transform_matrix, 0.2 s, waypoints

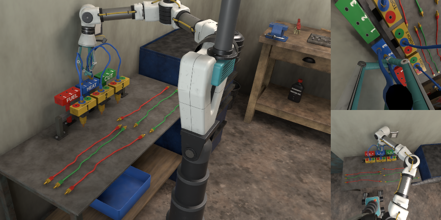R 694 -213 208, -2 14 -99, -41 90 14, 25, tips 0 12 189, -8 -20 186, 22 4 188. Base. Camera -290 876 929, 38 -76 -53, -87 -49 8
matrix: -0.910 -0.414 -0.015 0.694 -0.412 0.900 0.142 -0.213 -0.045 0.135 -0.990 0.208; gripper: 0.025; thumb: 0.000 0.012 0.189; index: -0.008 -0.020 0.186; middle: 0.022 0.004 0.188
base: 0.000 0.000 0.000

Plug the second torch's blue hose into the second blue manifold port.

matrix: -0.910 -0.414 -0.013 0.694 -0.412 0.901 0.136 -0.212 -0.044 0.130 -0.991 0.208; gripper: 0.023; thumb: 0.000 0.011 0.192; index: -0.014 -0.008 0.190; middle: 0.016 -0.009 0.189
